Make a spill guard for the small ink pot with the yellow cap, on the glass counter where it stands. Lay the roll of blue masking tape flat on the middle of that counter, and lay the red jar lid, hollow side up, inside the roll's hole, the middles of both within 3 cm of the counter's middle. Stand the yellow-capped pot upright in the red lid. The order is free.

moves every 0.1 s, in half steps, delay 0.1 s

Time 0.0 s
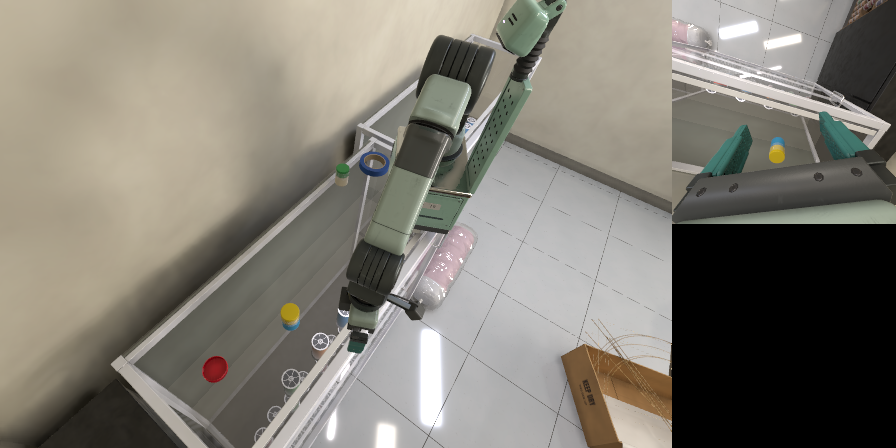C552 R524673319500600500484500401094e553568380

hold
R479508496496496502500
R447522492492490505496
R418532489489484507500
R408536486485478510494
R406536484483472514500
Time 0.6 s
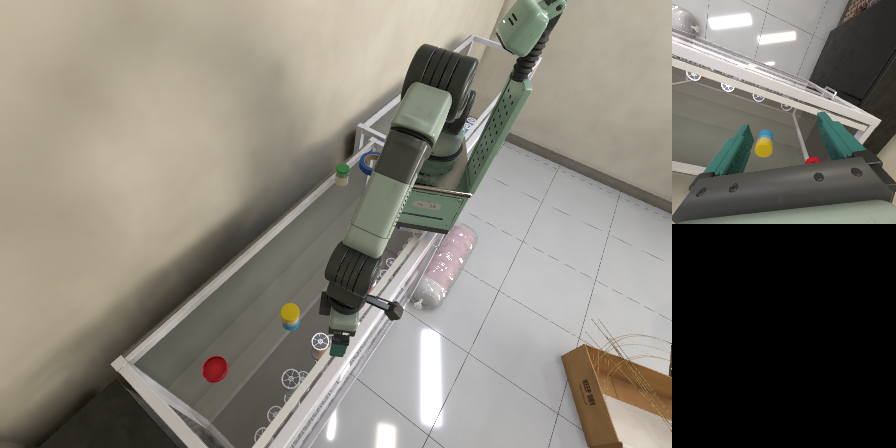C552 R512677317496600494493493400088e547572380

R412534485486470516500
R420532486488470517500
R422530486488472517497
R426528486488470519500
R428526488490470521500
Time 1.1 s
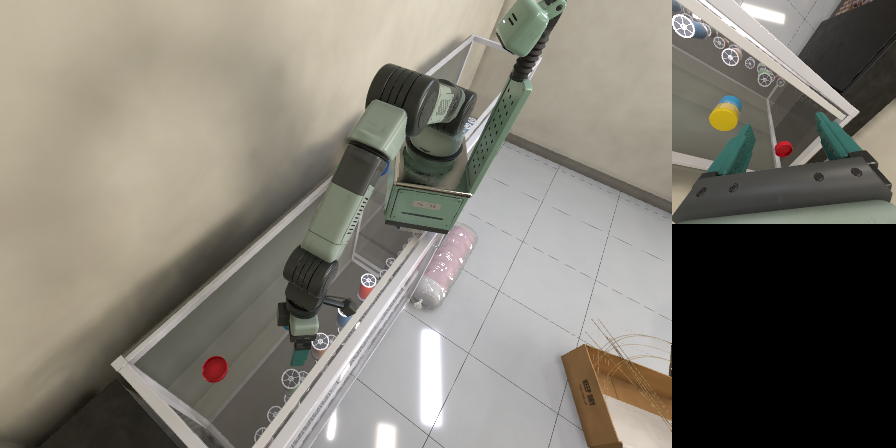C552 R490686313486597479521483404085e535581381

R428526488490472521500
R428526490492472521500
R428524490494472523500
R426526488495474525500
R424528488495474527500
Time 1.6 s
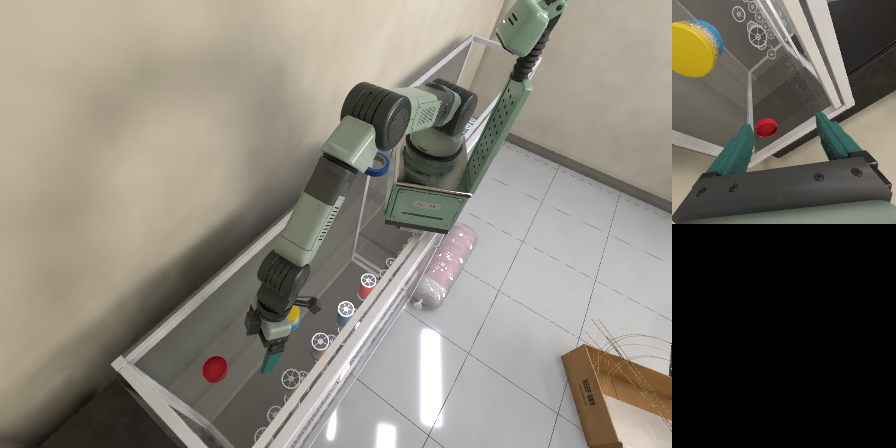C552 R471693310474591468549484415085e525591383

R422530488497476526500
R416536489499476526500
R412540487499478526500
R425538490500482522500
R441536492500488516500
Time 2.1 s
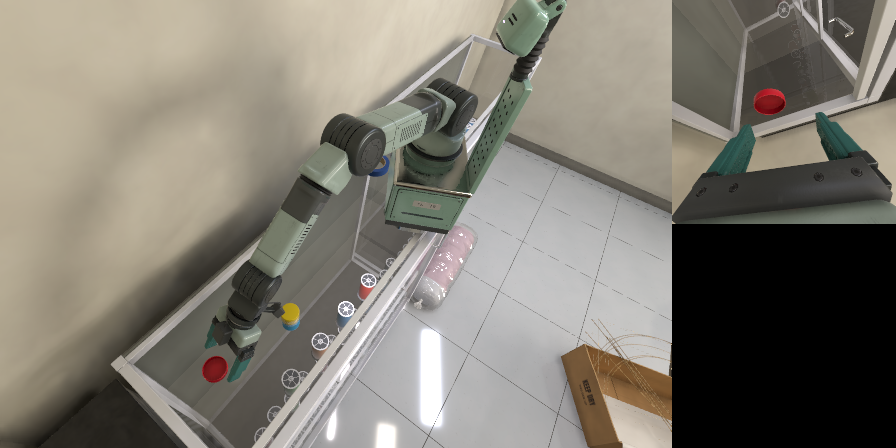C552 R449702307462583459569496428085e517608384

R463528494
R486518498
hold
hold
R500500500
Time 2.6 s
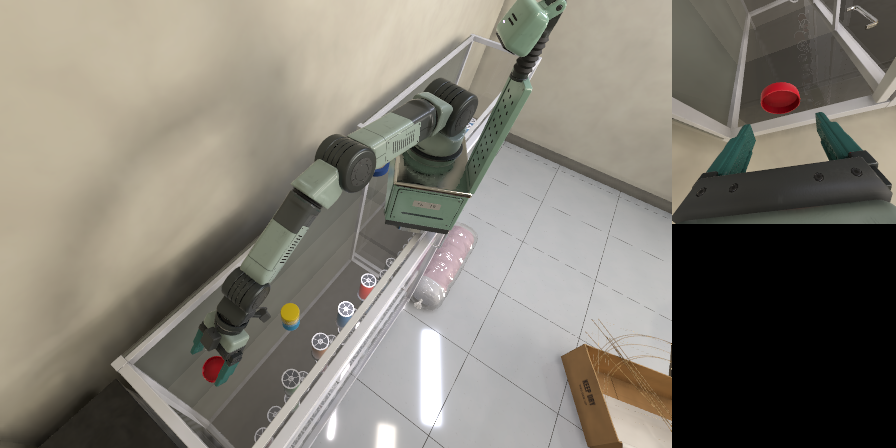C552 R443707306459581458572500430085e514621385

hold
R500500500500500500489
R500512500
R500532498
R502542498
R502538500
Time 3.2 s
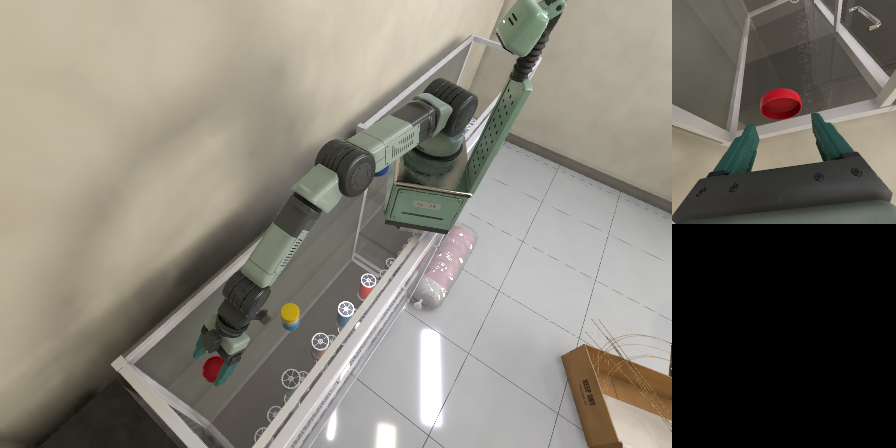C552 R443711306459581458572500430074e514624385

R500526500
R500514500
R500506500
hold
hold
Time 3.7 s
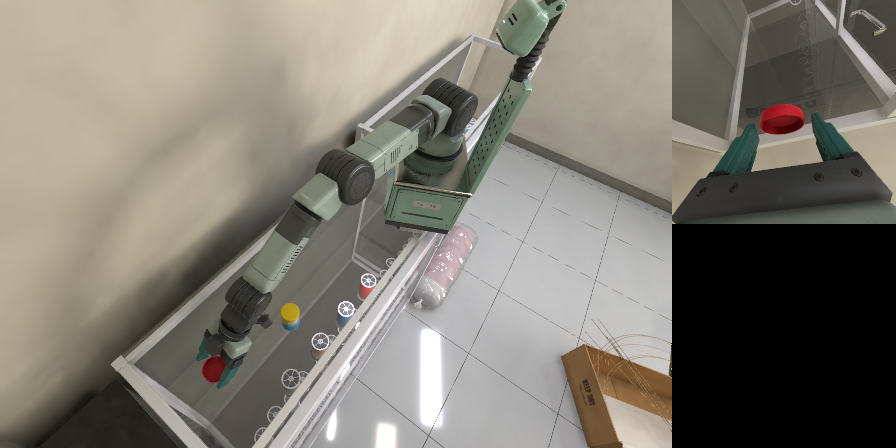C552 R443716306459581458572500430074e515630384

R500500500500500500494
hold
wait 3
R500500500500500500494
hold
R500500500500500500494
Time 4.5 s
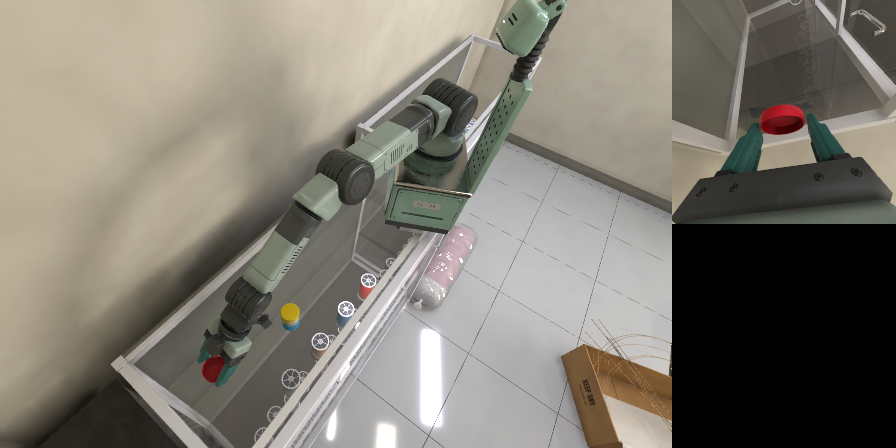C552 R443716306459581458572500430062e515630384

hold
R500500500500500500494
hold
hold
hold
R500480500500500500494
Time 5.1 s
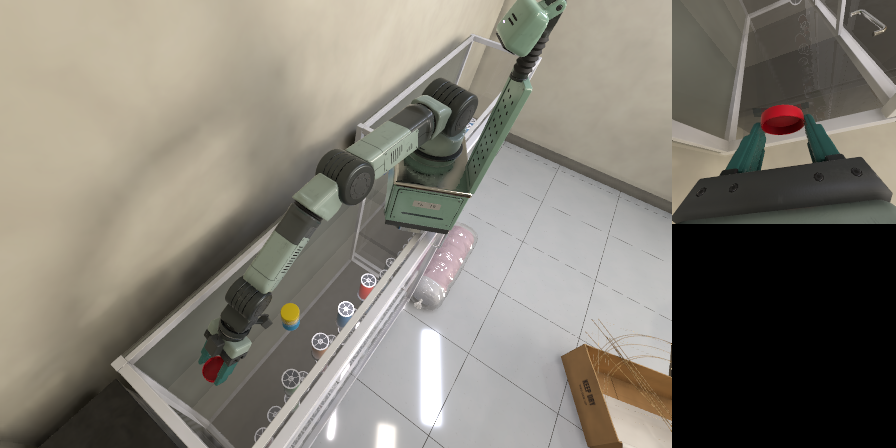C552 R443716306459581458572500430054e515630384

R502450502500498500500
R509420511500494500500
R523408528500492500500
R539416548500490500500
R556440568502490500500
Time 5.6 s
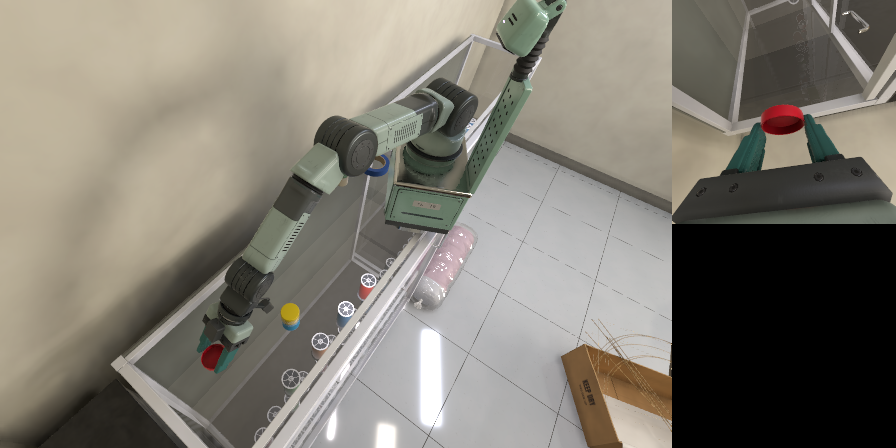C552 R446699309460580456574500433054e513612387

R565466582502488500500
R569486585502488498500
R570498589500488498500
R572502591500488498500
R574504589500488500500
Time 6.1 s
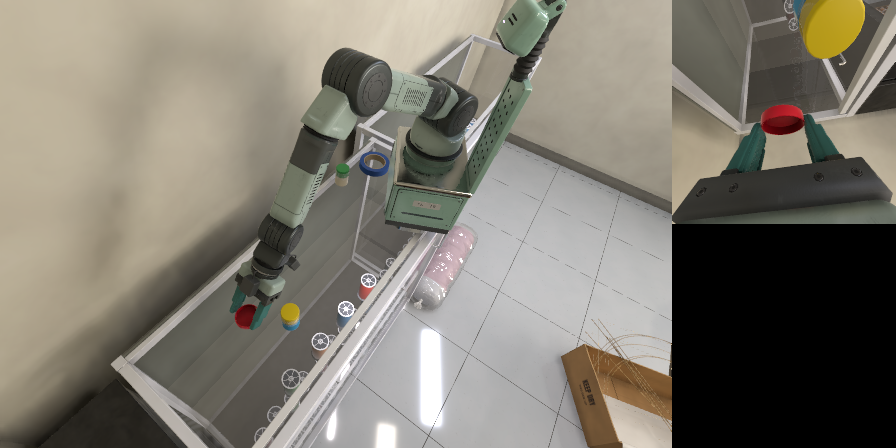C552 R464693331465580452581500441054e516583397

R572502587502488500500
R572502591502486498500
R570502587500486498500e508464533
R572502587500488500500e511468527
R572502587500490500500e509472527
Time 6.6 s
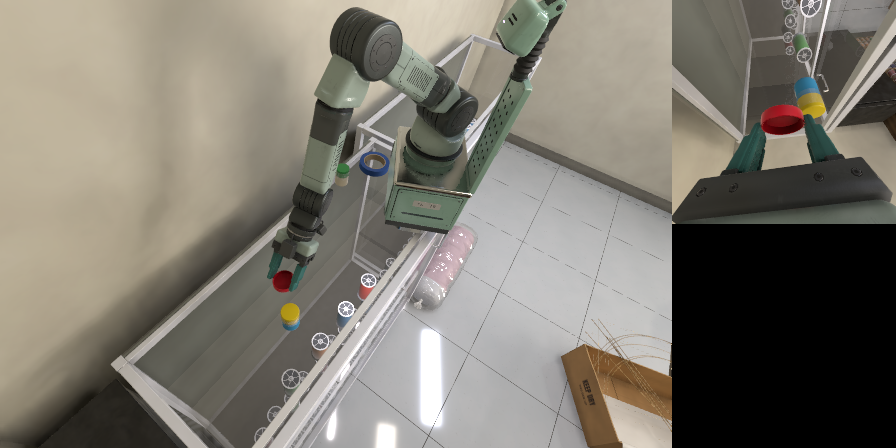C552 R482693354471581448587500451054e519571407

R570502589500490498500e503478530
R570504587500490498504e501482526
R570510587502492500500e494494521
R567520585502494500500e483510514
R561542578500494500500e464540502
